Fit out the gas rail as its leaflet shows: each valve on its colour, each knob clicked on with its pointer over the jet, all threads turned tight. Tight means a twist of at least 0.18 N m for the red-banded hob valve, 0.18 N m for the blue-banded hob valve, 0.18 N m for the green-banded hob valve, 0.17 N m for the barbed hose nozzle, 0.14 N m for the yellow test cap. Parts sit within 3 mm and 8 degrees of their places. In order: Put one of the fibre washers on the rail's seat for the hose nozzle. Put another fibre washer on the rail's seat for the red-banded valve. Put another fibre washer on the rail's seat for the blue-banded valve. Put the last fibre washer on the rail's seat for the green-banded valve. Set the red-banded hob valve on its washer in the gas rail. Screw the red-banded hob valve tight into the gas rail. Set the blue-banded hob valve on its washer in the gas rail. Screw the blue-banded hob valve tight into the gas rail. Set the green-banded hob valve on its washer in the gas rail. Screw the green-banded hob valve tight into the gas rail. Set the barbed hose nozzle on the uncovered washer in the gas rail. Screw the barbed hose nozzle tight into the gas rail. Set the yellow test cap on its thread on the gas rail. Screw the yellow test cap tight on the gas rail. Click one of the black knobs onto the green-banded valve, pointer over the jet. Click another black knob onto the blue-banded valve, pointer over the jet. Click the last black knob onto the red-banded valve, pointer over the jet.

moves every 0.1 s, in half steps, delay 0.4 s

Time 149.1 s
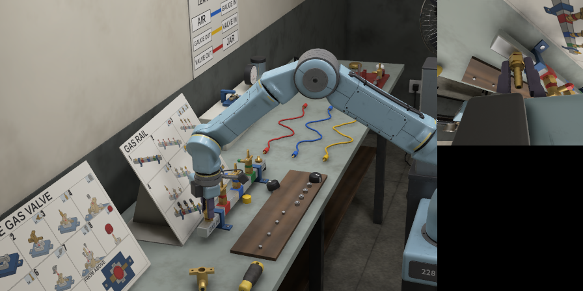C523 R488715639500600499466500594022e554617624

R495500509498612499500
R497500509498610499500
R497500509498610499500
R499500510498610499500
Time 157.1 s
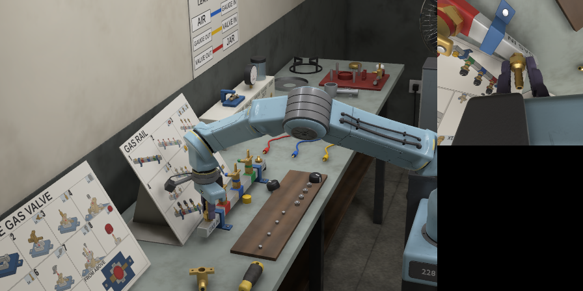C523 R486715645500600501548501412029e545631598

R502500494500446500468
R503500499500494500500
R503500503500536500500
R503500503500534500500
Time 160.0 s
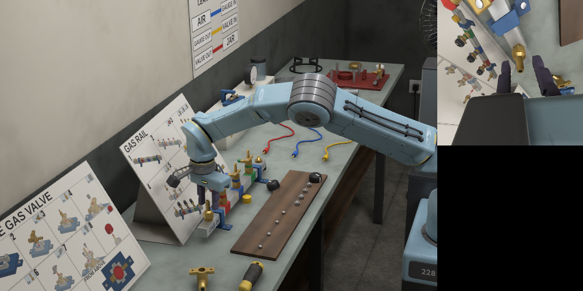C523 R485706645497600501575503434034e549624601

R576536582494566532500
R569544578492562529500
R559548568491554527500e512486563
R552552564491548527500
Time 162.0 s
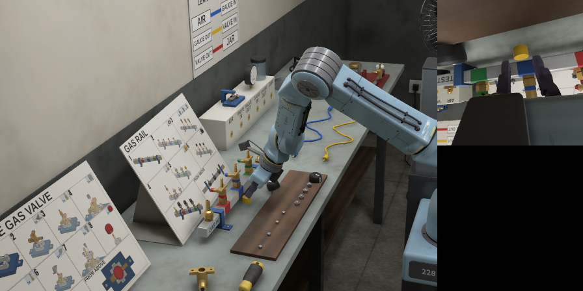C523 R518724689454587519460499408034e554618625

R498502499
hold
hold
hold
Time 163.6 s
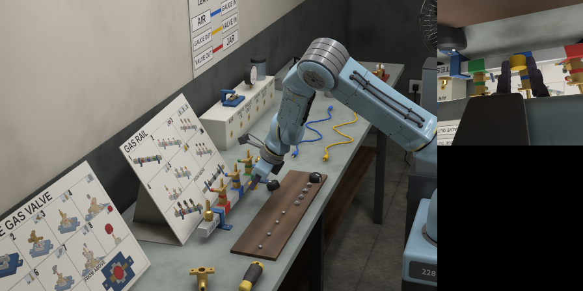C523 R520715689454588513471499404025e559611627

R504494607499444504500
R503516596500452506500
R501530578500460506500
R500542551500472506500
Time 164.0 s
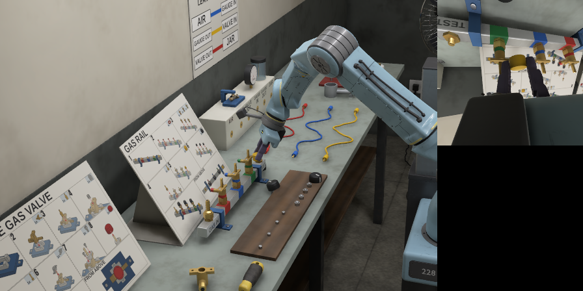C523 R523702706456589494511499401025e566610644

R498544525501482504500
R497532508499492502500
R499516502
hold
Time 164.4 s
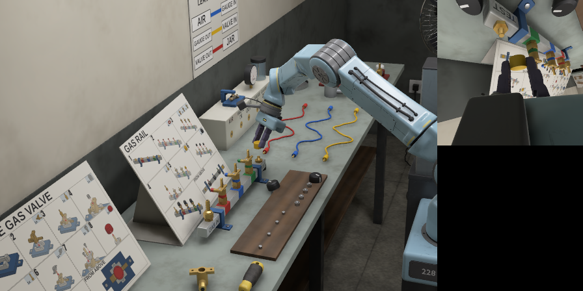C523 R524704727458588477547499412025e571626668

hold
hold
R500504500
R502506501
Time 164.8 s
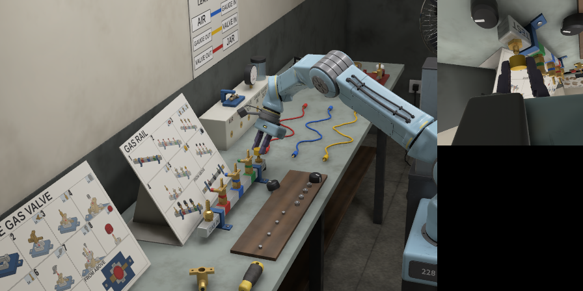C523 R523711731459587473554499416025e572634674

R502506501
hold
hold
hold
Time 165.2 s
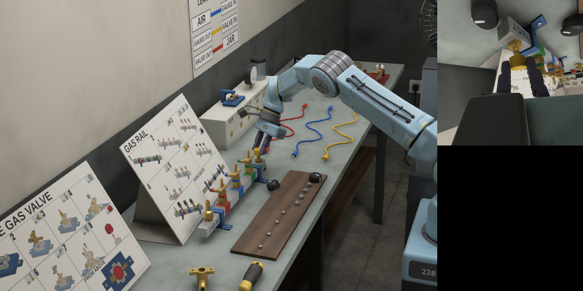C523 R523711731459587473554499416025e572634674

R500502500
R500506500
R500508500
R500510500
R500510500
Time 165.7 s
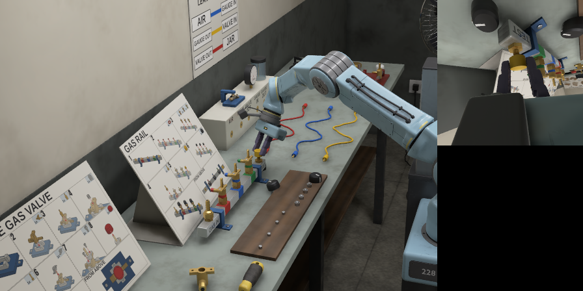C523 R524712731459587473554499416025e572634674

R500510500
R500508500
hold
R500500500
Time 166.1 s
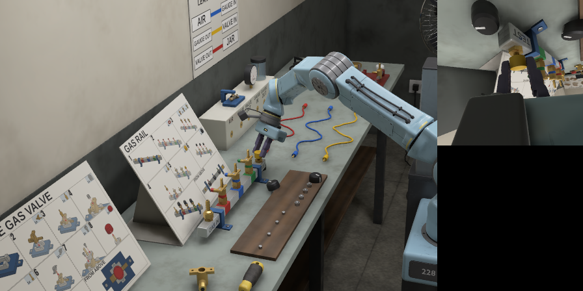C523 R524713731459587473554499416025e571635675

hold
hold
hold
hold
hold
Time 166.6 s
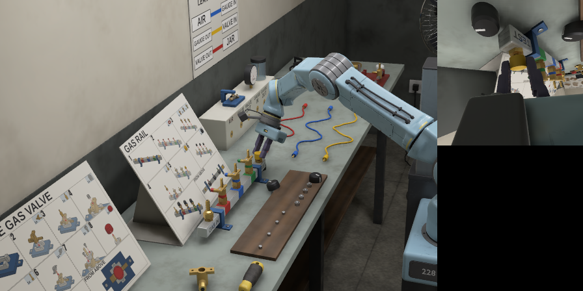C523 R524714731459587473554499416025e571635675

R500500500500500500514
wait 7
R500498500
R501494504
R501486509508486503500
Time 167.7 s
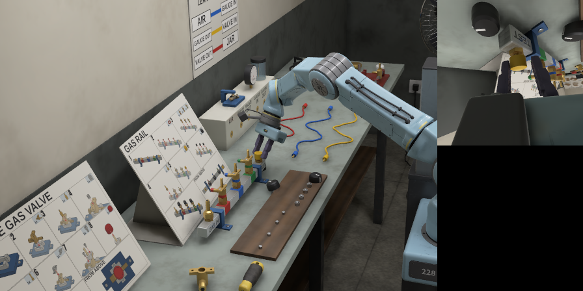C523 R524714731459587473554499416038e571635675

R504480512523458508497
R507476511536434512500
R508476509539426511500
R507478504539422511500
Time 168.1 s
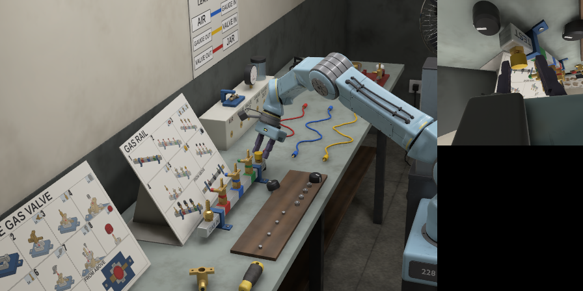C523 R524713731459587473555500416039e571635675

R506478502537420510500
R508480501535422508500
R508482501533422507500
R508482496532420506500
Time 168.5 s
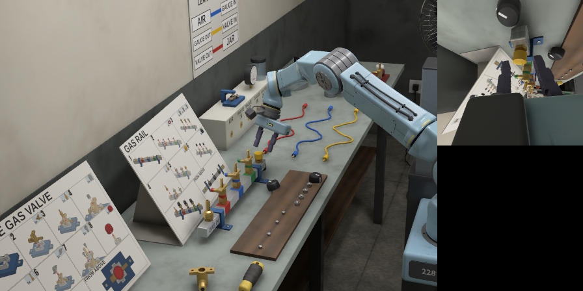C523 R525708734464590476586522454036e574632676

R508484494532418506500
R508486490530418506500
R510488489527418503500
R511492487527416503500
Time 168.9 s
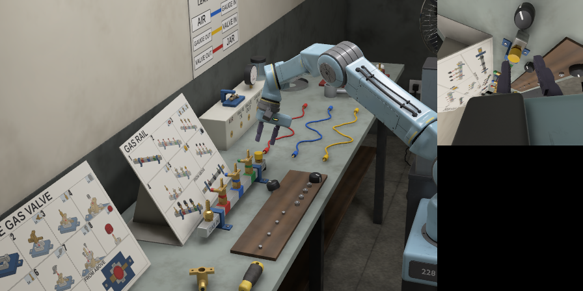C523 R527704734471594481593532518036e577628676

R510498484525416502500
R508502484523418499500
R505508485522418499500
R504512487520414498500
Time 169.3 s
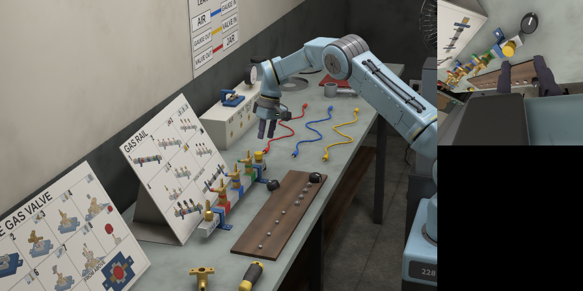C523 R529701732478597485562525574036e580623674

R504516489518416498500
R503520491516414497500
R502522494515414494500
R499522497513416494500
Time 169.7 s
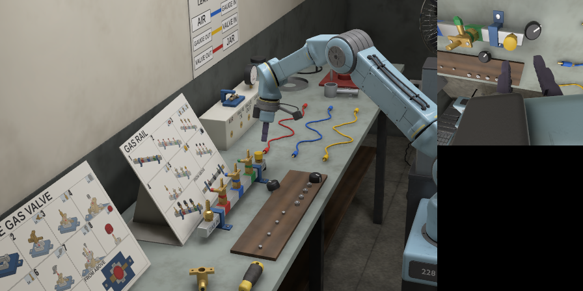C523 R530702728486599490505510599036e582619673

R497524497511414493500
R498528499509420492500
R495532503506436494500
R492530504503460497500
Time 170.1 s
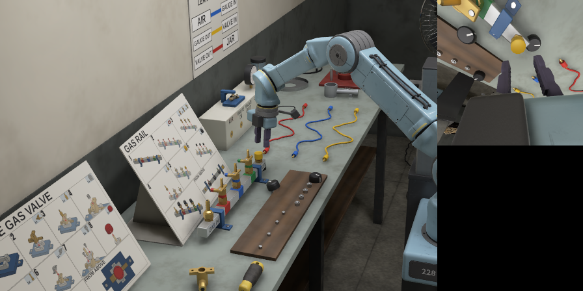C523 R531706727494600495444501583036e582619673

R495522503503482499500
R497512501500496500464
hold
R500502500
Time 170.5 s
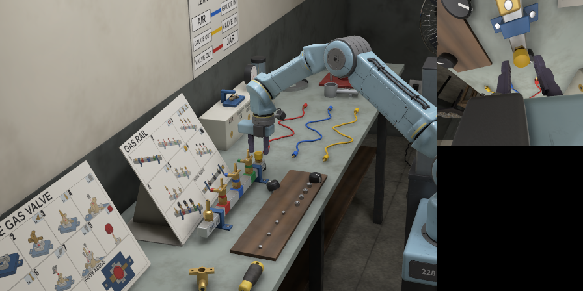C523 R529712727500600499409500542036e581623675

hold
hold
hold
hold
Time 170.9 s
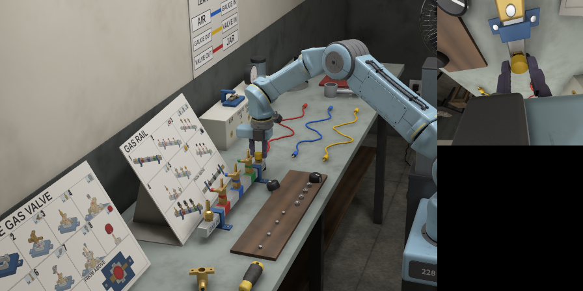C523 R528715727500600500407500538026e580625676

hold
R503500497500524500500
R500500494500552500500
R498502493500580500500
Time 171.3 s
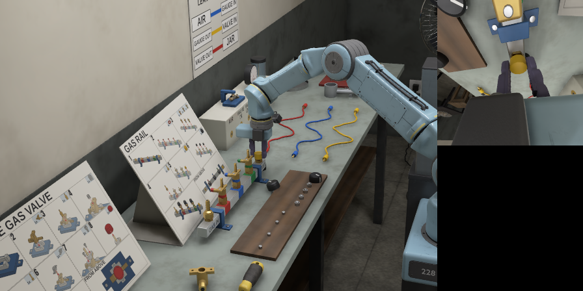C523 R528715727500600500407500538025e580625676

R494502492500602500500
R492502493500612500500
R491500495500614500500
R491500497500614500500
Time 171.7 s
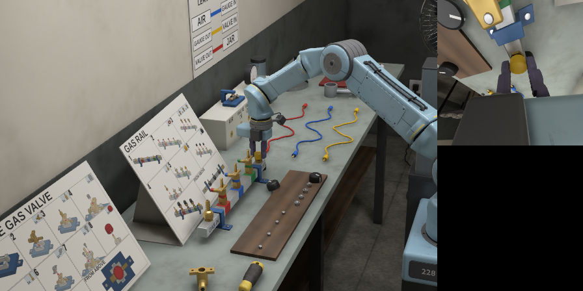C523 R528715726500600500426500567025e577625674

R492500499500616500500
R491500501500614500500
R492500504500616500500
R494500506500616500500
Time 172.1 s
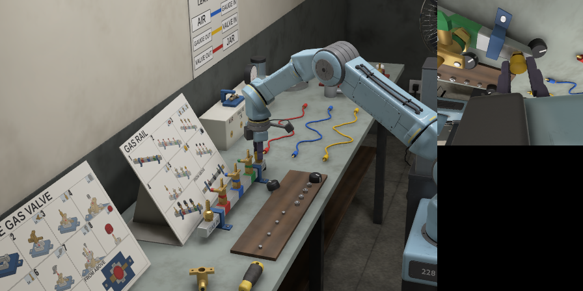C523 R526715725500600500489500599025e573626670

R496500507500616500500
R497500509500614500500
R499500510500616500500
R501500511500616500500
